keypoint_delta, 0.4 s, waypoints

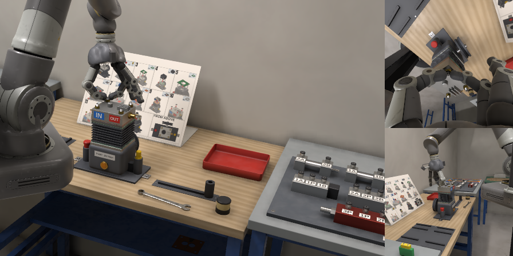R -211 597 1593, 9 98 -15, 88 -1 47, 5, tips 0 -16 158, 30 96 176, 0 12 161, -30 96 176. Base. Camera 1596, 4 39 92, 100 -9 0

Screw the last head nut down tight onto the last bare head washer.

R500500500503502515497498486t500505497i500500500m500492496r500500500 B500500500
